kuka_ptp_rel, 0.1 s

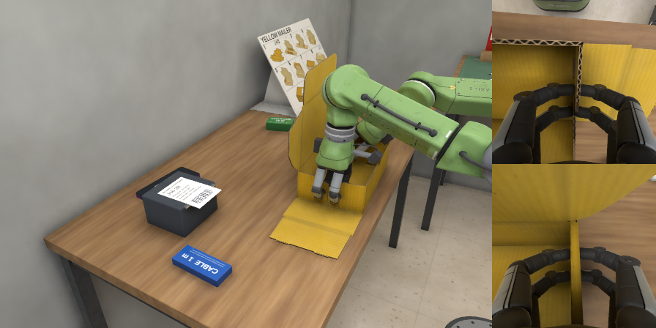R joints -15 -26 53 66 148 63 -88, 576 -120 27, 66 -4 -75, 0 -100 5, 5, tips 18 -10 129, 18 11 129, -18 10 129, -18 -11 128. L joints -12 12 16 79 131 131 54, 532 108 26, 6 1 -100, -1 100 1, 0, tips 18 10 129, 18 -5 129, -18 -6 129, -18 8 129. Torso joints 692. Base. Camera 322 805 512, 46 -75 -48, -87 -50 -5

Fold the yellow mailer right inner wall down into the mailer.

R: PTP_REL {A1 0.03, A2 0.51, A3 -0.67, A4 -0.56, A5 0.13, A6 -0.80, A7 0.45}
R: GRIP(0.4)
R: SET_thumb({thumb_x -0.2, thumb_y -1.5, thumb_z 2.0})
R: SET_index({index_x 0.0, index_y 3.0, index_z 2.5})
R: SET_middle({middle_x 0.0, middle_y 2.5, middle_z 2.4})
R: SET_ring({ring_x 0.0, ring_y -2.5, ring_z 2.4})
L: PTP_REL {A1 -0.01, A2 0.14, A3 -0.12, A4 -0.15, A5 0.10, A6 -0.15, A7 0.11}
